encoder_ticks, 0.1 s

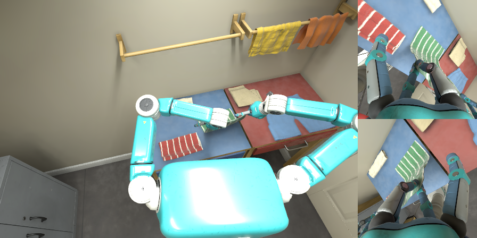R joints 105 86 -86 134 88 -63 -117, 423 -238 1050, 46 18 -87, -86 -15 -48, 0, tips 0 -4 124, 75 0 122, 0 5 127, -75 0 122. L joints 107 22 -70 109 80 -98 -63, 382 -31 1046, 47 2 -88, 87 16 47, 0, tips 0 6 125, 75 0 122, 0 -3 127, -76 0 122. Torso joints 408. Base. Camera -137 114 1868, 56 1 -83, -5 -100 -5
3248,3024,1065,3568,3054,1335,714,0,0,-4,124,75,0,122,0,5,127,-75,0,122,3268,2303,1249,3287,2954,929,1331,0,0,6,125,75,0,122,0,-3,127,-76,0,122,408,0,0,2048

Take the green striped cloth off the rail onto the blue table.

3246,3021,1062,3574,3063,1324,714,0,0,16,110,75,0,122,0,-28,105,-76,0,122,3262,2297,1252,3288,2965,929,1344,0,0,-17,110,76,0,122,0,29,105,-76,0,122,408,0,0,2048
